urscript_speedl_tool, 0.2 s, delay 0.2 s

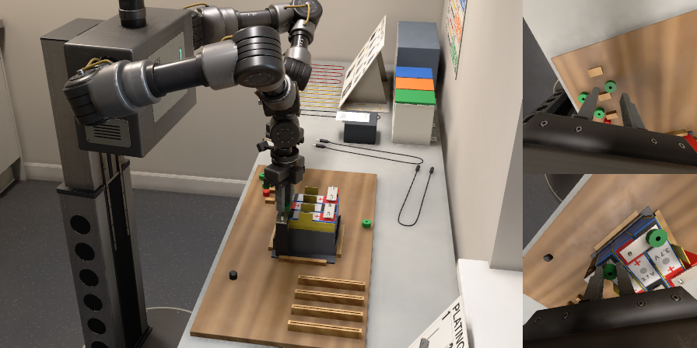R 52 866 1438, 0 100 0, 61 0 79, 22. L 64 932 1797, 0 100 -1, 77 0 -64, 38. Base. Camera 1009, 0 48 88, 100 1 0

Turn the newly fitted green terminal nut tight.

speedl(in_tool([0.001, 0.002, 0.000, 0.01, -0.01, 2.14]), a=5) # right
rq_move(226) # right
speedl(in_tool([0.000, 0.000, 0.000, 0.00, 0.00, 0.00]), a=5) # left
rq_move(167) # left
set_base([0.000, 0.000, 0.00])
